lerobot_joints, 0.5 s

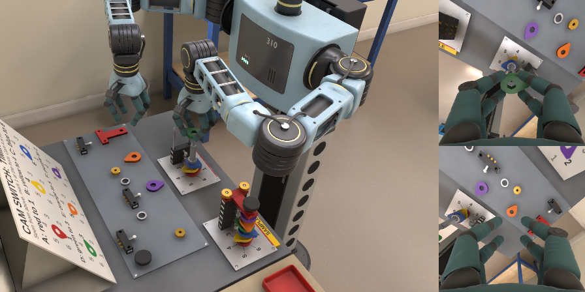R joints 91 44 -87 111 -88 93 -57, 434 -137 175, 0 0 -100, 57 -82 0, 28, tips 19 -22 131, 19 22 131, -19 22 131, -19 -22 131. L joints 85 19 -83 119 -92 97 34, 317 -6 165, 0 0 -100, 41 -91 0, 19, tips 19 17 130, 19 -17 130, -19 -18 131, -19 18 131. Torso joints 733. Camera 853 699 887, -50 -56 -65, -79 60 9
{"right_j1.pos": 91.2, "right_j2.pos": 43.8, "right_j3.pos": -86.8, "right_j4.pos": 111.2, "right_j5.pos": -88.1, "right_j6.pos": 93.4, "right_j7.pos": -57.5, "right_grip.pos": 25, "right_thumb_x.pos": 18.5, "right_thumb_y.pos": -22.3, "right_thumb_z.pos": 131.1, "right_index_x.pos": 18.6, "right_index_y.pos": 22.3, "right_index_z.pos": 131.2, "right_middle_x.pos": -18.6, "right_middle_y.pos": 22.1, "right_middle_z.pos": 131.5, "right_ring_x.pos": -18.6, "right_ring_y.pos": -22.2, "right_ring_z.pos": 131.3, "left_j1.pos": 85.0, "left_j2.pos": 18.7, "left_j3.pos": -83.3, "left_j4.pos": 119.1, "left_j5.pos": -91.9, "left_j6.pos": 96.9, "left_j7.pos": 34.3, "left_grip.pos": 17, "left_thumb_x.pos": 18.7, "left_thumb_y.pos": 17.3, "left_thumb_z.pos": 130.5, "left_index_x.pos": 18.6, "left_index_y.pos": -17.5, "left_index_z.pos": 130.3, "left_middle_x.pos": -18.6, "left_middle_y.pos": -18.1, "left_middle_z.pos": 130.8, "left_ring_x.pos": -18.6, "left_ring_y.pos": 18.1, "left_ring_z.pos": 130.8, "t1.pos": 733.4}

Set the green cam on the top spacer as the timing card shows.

{"right_j1.pos": 88.9, "right_j2.pos": 39.7, "right_j3.pos": -88.6, "right_j4.pos": 106.3, "right_j5.pos": -90.9, "right_j6.pos": 90.9, "right_j7.pos": -48.9, "right_grip.pos": 29, "right_thumb_x.pos": 18.5, "right_thumb_y.pos": -24.3, "right_thumb_z.pos": 131.1, "right_index_x.pos": 18.6, "right_index_y.pos": 24.3, "right_index_z.pos": 131.2, "right_middle_x.pos": -18.6, "right_middle_y.pos": 24.1, "right_middle_z.pos": 131.5, "right_ring_x.pos": -18.6, "right_ring_y.pos": -24.2, "right_ring_z.pos": 131.3, "left_j1.pos": 83.9, "left_j2.pos": 19.0, "left_j3.pos": -84.7, "left_j4.pos": 119.1, "left_j5.pos": -93.6, "left_j6.pos": 95.8, "left_j7.pos": 33.2, "left_grip.pos": 4, "left_thumb_x.pos": 18.6, "left_thumb_y.pos": 15.6, "left_thumb_z.pos": 129.7, "left_index_x.pos": 18.6, "left_index_y.pos": -13.1, "left_index_z.pos": 129.4, "left_middle_x.pos": -18.6, "left_middle_y.pos": -13.9, "left_middle_z.pos": 129.5, "left_ring_x.pos": -18.6, "left_ring_y.pos": 13.5, "left_ring_z.pos": 129.4, "t1.pos": 733.3}
